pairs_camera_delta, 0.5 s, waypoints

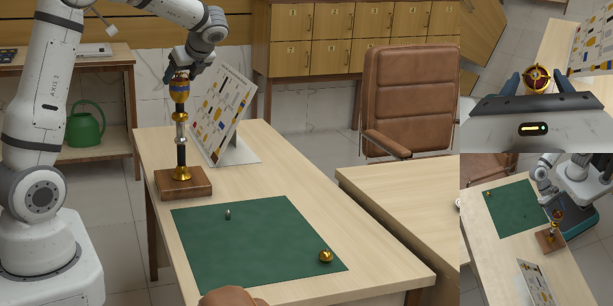R -138 -207 1346, -43 45 78, 80 -22 56, 71. Camera 651, 1 -93 -37

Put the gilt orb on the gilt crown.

position x=+29 y=+13 z=-33 rotation rx=-1.3 ry=-4.5 rz=-3.0
